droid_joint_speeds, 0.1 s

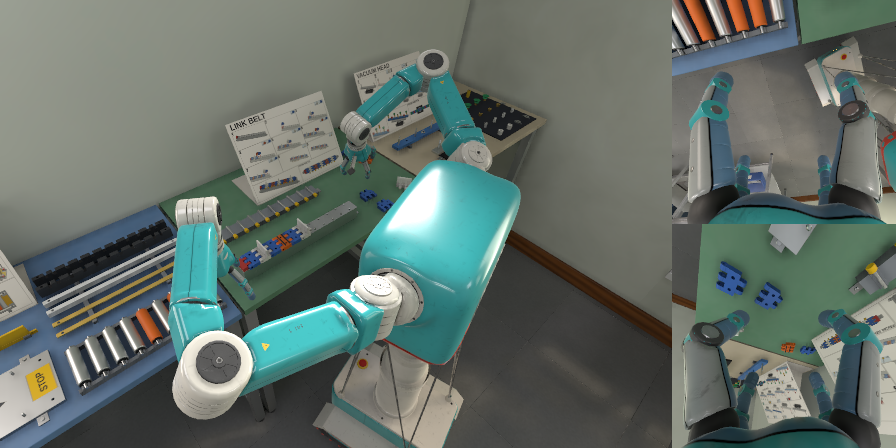R joints 113 66 -105 125 93 -88 102, 396 -299 178, 13 -41 -90, 87 -39 30, 96, tips 0 -55 123, 55 0 123, 0 54 123, -55 0 123. L joints 91 93 -70 118 -68 95 -27, 368 364 251, 0 0 -100, 27 -96 0, 126, tips 0 73 123, 73 0 123, 0 -73 123, -73 0 123. Torso joints 444. Base. Camera -107 670 951, 37 -61 -70, -84 -53 2

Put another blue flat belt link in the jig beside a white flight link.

[-0.25, 0.69, -0.02, 0.28, -0.52, 0.49, -1.60, 0.24, 0.000, 0.000, 0.000, 0.000, 0.000, 0.000, 0.000, 0.000, 0.000, 0.000, 0.000, 0.000, 0.00, 0.01, 0.00, 0.01, 0.00, 0.00, -0.01, 0.00, 0.000, 0.000, 0.000, 0.000, 0.000, 0.000, 0.000, 0.000, 0.000, 0.000, 0.000, 0.000, 0.000, 0.000, 0.000, 0.00]
